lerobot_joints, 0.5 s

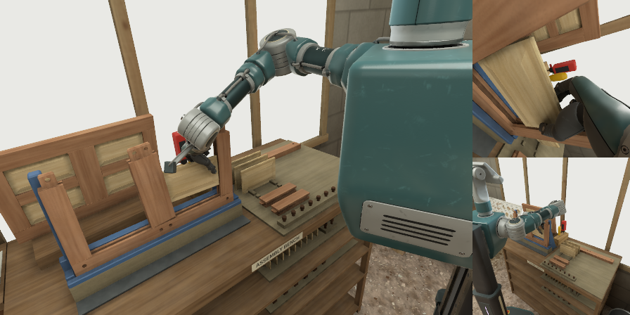R joints 99 34 -117 113 49 -100 90, 519 -176 205, -8 -51 -86, 95 -29 8, 36, tips 14 18 125, 24 69 125, 6 69 126, -10 40 66, -21 39 59. Torso joints 761. Base. Camera 69 388 567, 47 -77 -43, -87 -49 -8
{"j1.pos": 99.0, "j2.pos": 34.1, "j3.pos": -117.1, "j4.pos": 113.3, "j5.pos": 49.2, "j6.pos": -100.1, "j7.pos": 90.2, "grip.pos": 37, "thumb_x.pos": 14.4, "thumb_y.pos": 18.3, "thumb_z.pos": 125.1, "index_x.pos": 23.7, "index_y.pos": 69.5, "index_z.pos": 125.2, "middle_x.pos": 6.3, "middle_y.pos": 69.0, "middle_z.pos": 125.7, "ring_x.pos": -9.9, "ring_y.pos": 40.1, "ring_z.pos": 65.9, "little_x.pos": -21.1, "little_y.pos": 38.8, "little_z.pos": 59.4, "t1.pos": 760.7, "forward.pos": 0.0, "left.pos": 0.0, "turn_left.pos": 0.0}

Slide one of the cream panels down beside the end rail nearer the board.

{"j1.pos": 98.8, "j2.pos": 34.3, "j3.pos": -117.0, "j4.pos": 112.6, "j5.pos": 48.7, "j6.pos": -99.6, "j7.pos": 89.7, "grip.pos": 13, "thumb_x.pos": 16.4, "thumb_y.pos": 42.2, "thumb_z.pos": 120.0, "index_x.pos": 23.7, "index_y.pos": 69.3, "index_z.pos": 125.6, "middle_x.pos": 6.3, "middle_y.pos": 69.2, "middle_z.pos": 125.1, "ring_x.pos": -9.9, "ring_y.pos": 40.1, "ring_z.pos": 66.1, "little_x.pos": -20.8, "little_y.pos": 39.5, "little_z.pos": 58.6, "t1.pos": 760.7, "forward.pos": 0.1, "left.pos": -0.1, "turn_left.pos": 0.0}
